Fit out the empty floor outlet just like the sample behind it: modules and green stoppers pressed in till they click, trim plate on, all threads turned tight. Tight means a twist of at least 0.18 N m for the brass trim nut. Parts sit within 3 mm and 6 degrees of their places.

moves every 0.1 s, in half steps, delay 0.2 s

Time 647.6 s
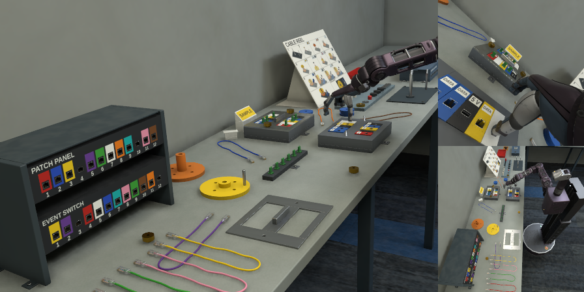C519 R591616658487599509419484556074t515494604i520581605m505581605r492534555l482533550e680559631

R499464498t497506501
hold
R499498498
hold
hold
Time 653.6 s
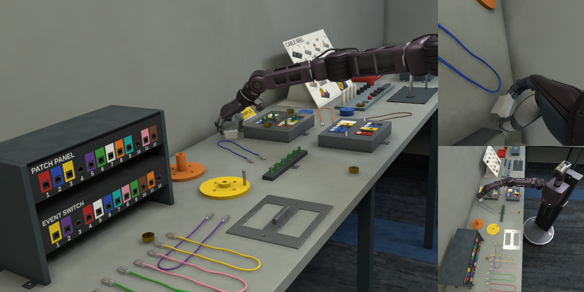C519 R500626661495593537401500488048t513509604i520569605m505569605r492534555l482533550e587571630

Rt502530493i499485498m500484497
Rt502525493i499486497m500487496l501500498
Rt502526493i499483497m499484496r500500498l501501498
R503494496t502522495i499485498m499487497r499500498
R503474496t501518496i500488498m499489498r499500498l500500498
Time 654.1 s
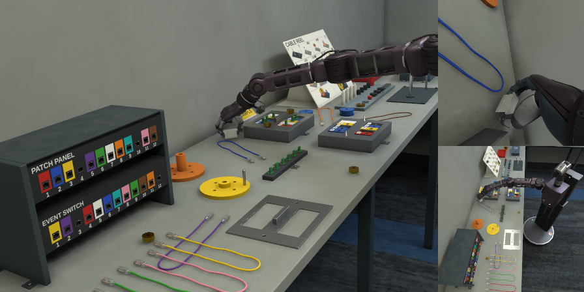C519 R500627662496593537401500488037t513516604i519566605m506566605r492534552l482533548e587572629

R504448498t500514498i500492499m499492499r500500498l500500498e506470515
R504414498t500510498i500494499m499494499r500500498
R505392493t500507499i500496499m499496499r500501498l500500498
R519398472503500501500t501505499i500497499m500497499l500501498
R540420447504500503500t501504500i500498500m500498500l500501499
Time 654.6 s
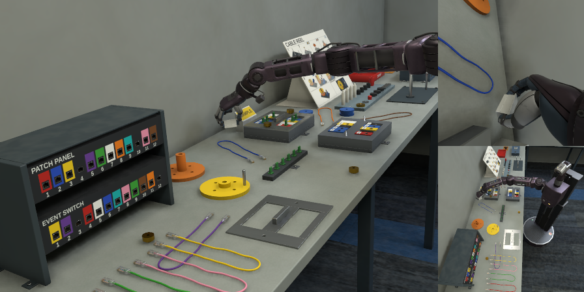C519 R500616661495593537401500488038t512514604i520565605m505565605r492534549l482534545e588567632

R566456418505498504500r500500501l500500501
R580480399505496506500t500509499i500495500m500496499
R584498393507496505500t500511498i499494499m500495498r500501500l501500500
R576500399505498504500m500494498r500501499l500501499
R559502419504498503500t500509499m500495499r500501498
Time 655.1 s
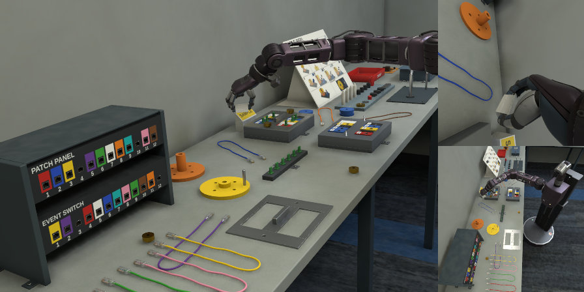C519 R512602645492591541401497487039t513514604i520565605m505565605r492535549l482534545e603560643

R542502442t501509499
R522502468t501510499l500500499
R509502486
R503500496500500500500
hold
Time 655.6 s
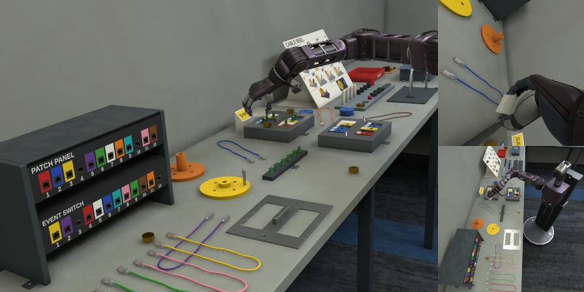C519 R523602631489590543401495486038t513514604i520564605m505565605r492536547l482535543e610560647

hold
Rt501508499i500495500 B500502497
Ri500496500 B500509489
Rm500496499l501500501 B501520476
Rt500507499r500500501 B502531462
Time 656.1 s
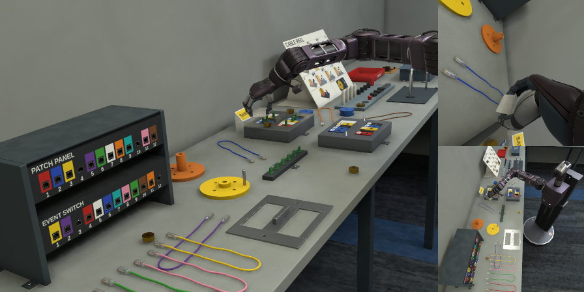C519 R524602631489590543401495486038t513514604i520565605m505565605r492536547l482535543e611560647

B503541451
B503548442
Rl500499501 B504555434
B505559427
B506563423
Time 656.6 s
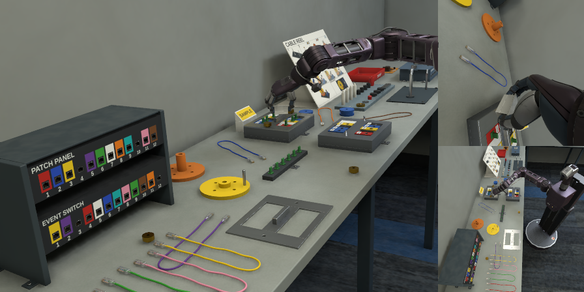C519 R544602634497590544400495503039t513514604i520565606m506565605r492536548l482535544e629560638

Rt501508499 B506564421
B506564422
B506562424
B505558429
R498502501 B504552435
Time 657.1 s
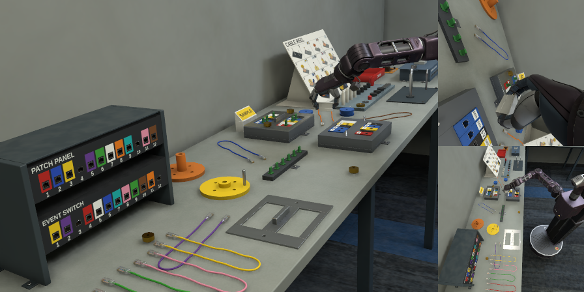C519 R579602633509590543405495530038t513514604i520565606m506565605r492536548l482534544e662560613

B503545444
B503537455
B502528466
B501517479
hold
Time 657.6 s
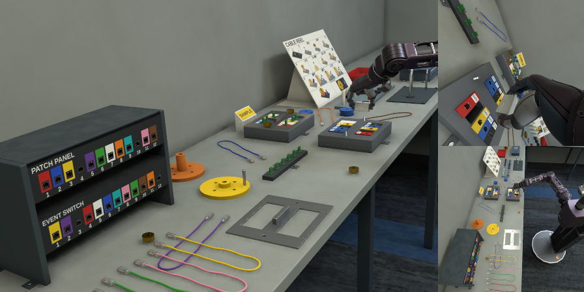C519 R604602626518590541413495549038t513514604i520565606m506565605r492536548l482534544e682560587

hold
hold
hold
hold
R496502493510502493500
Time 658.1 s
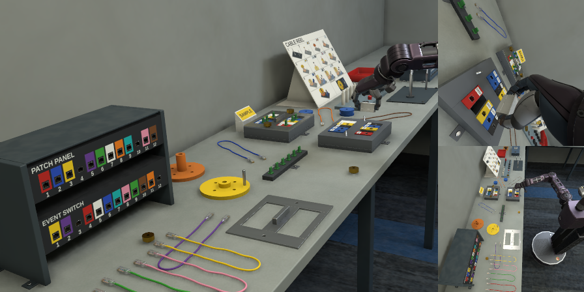C519 R607603626519590540414495552038t513514604i520565606m506565605r492536548l482534544e684560583

R495512491519502485500
R492540489527502479500
R491562487527502479500
R493570490518502484500
R497558495
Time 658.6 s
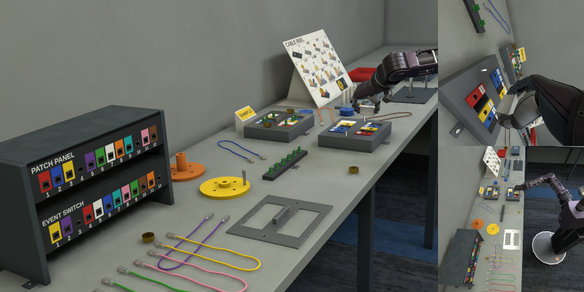C519 R606607625528581551415497552038t513514604i520565606m506565605r492536548l482534544e681561584

R501534497
hold
hold
hold
hold
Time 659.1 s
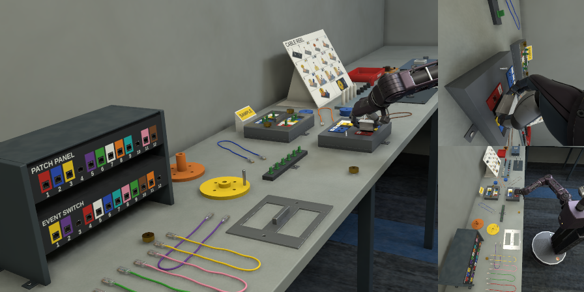C519 R605617624533577555415498553038t513514604i520565606m506565605r492536548l482534544e676564584

hold
R500498500
hold
R498498501
hold
R499500498
hold
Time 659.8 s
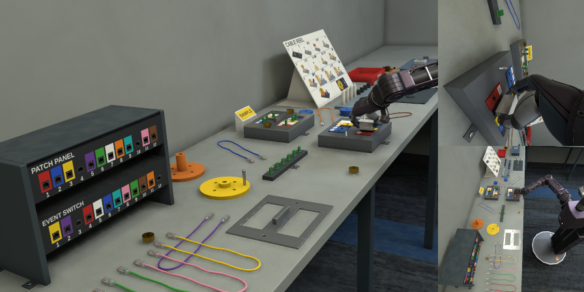C519 R605616624533577555415498553038t513514604i520565606m506565605r492536548l482534544e676564584

hold
R501500497498500501500
R498504496497498504500
R498506496
R499506498
R501508497
R501510497
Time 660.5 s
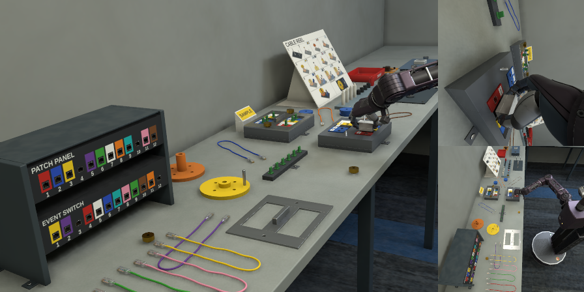C519 R605617624531578554415498552038t513514604i520565606m506565605r492536548l482534544e676564584

hold
hold
hold
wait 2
R499490498
R499480498
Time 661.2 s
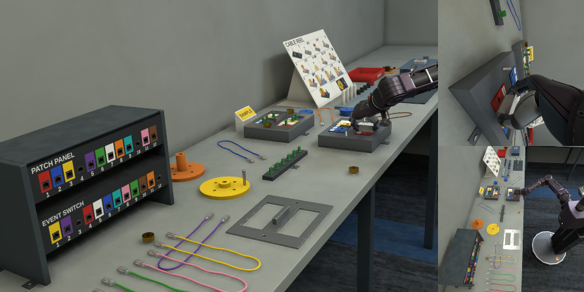C519 R605619624531578554415498552038t513514604i520565606m506565605r492536548l482534544e676565584

R499480498
R501490497
hold
hold
R500502500497500499500
R500504500
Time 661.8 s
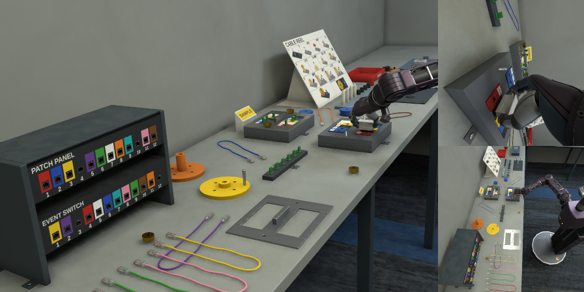C519 R605616624531578554414498552038t513514604i520565606m506565605r492536548l482534544e677564584

R500506500
R499506498
R499508498
R499510498
hold
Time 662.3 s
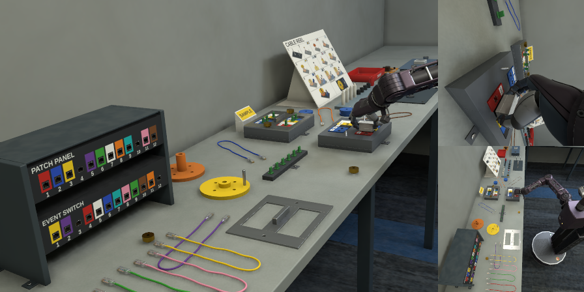C519 R605618624531579553415499552038t513514604i520565606m506565605r492536548l482534544e677564584

hold
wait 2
Rt500506499i500497499m500497499
Rt500502500i500499500m500499500
Rt500499500i500501500m500501500
Rt500497500i500503500m500503500
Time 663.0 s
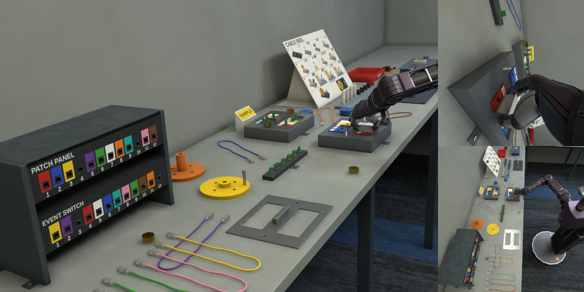C519 R605619624531579553414499552039t513514604i520565605m506565605r492536548l482534544e676565584

Rt500495500i500505500m500505500
Rt500489500i500512500m500510500r500498502l500500501
Rt500492500i500512500r500499504l500500503
Ri500510499l500499503
Ri500502500r500500502
